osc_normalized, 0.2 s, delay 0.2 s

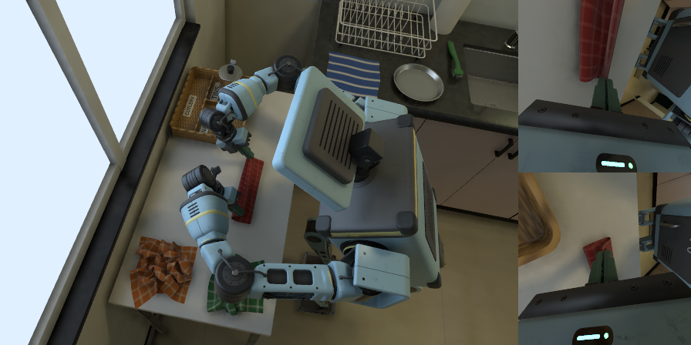R 455 -161 55, -61 0 -79, -79 1 61, 2. L 443 64 58, -61 0 -80, -80 1 61, 2. Base. Camera 369 554 1183, 3 -50 -87, -98 -19 7

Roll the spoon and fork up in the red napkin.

[0.041, -0.002, -0.022, 0.002, 0.059, -0.001, 1.00, 0.036, 0.002, -0.020, -0.010, 0.071, 0.001, 1.00, 0.000, 0.000, 0.000]
